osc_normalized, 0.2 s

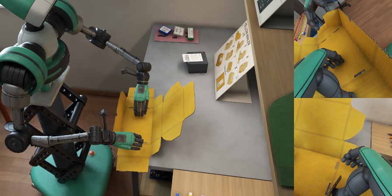R 433 -169 858, 9 51 -86, 99 2 11, 68, tips 13 5 124, 21 88 126, 4 87 125, -13 88 122, -28 90 109. L 424 75 817, -4 -2 -100, -4 100 -2, 77, tips 15 -1 124, 21 -92 126, 5 -92 125, -12 -92 122, -27 -92 108. Base. Camera 646 -1051 2000, -11 71 -70, 99 14 -1

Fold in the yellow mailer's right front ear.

[0.000, 0.182, -0.002, 0.004, 0.041, 0.028, -0.36, 0.006, 0.008, -0.001, 0.000, 0.000, 0.000, 0.000, 0.000, 0.000, 0.000, 0.000, 0.000, 0.000, 0.000, 0.000, 0.000, 0.000, 0.000, 0.000, 0.000, 0.000, -0.52, 0.004, -0.007, 0.004, 0.000, 0.000, 0.000, -0.008, 0.003, 0.002, 0.000, 0.000, 0.000, 0.000, 0.000, 0.000, 0.000, 0.000, 0.000]
